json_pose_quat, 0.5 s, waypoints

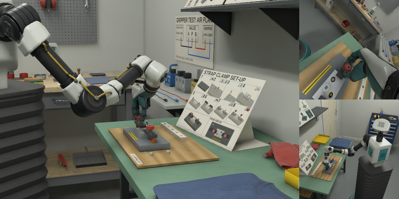R 490 -282 95, 0 0 -100, 39 92 0, 24, tips 15 26 124, 24 65 125, 7 66 125, -10 40 63, -21 40 56. Base. Camera -741 -1287 481, 77 60 -19, 61 -79 0
{"arm": {"position": [0.490, -0.282, 0.095], "rotation": [0.003, -0.197, -0.980, -0.001], "gripper": 0.024, "thumb": [0.015, 0.026, 0.124], "index": [0.024, 0.065, 0.125], "middle": [0.007, 0.066, 0.125], "ring": [-0.010, 0.040, 0.063], "little": [-0.021, 0.040, 0.056]}, "base": [0.000, 0.000, 0.000]}

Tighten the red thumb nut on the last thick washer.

{"arm": {"position": [0.490, -0.281, 0.096], "rotation": [0.002, -0.653, -0.758, 0.002], "gripper": 0.010, "thumb": [0.017, 0.037, 0.121], "index": [0.023, 0.060, 0.124], "middle": [0.006, 0.060, 0.123], "ring": [-0.010, 0.040, 0.059], "little": [-0.021, 0.041, 0.052]}, "base": [0.001, 0.000, 0.000]}
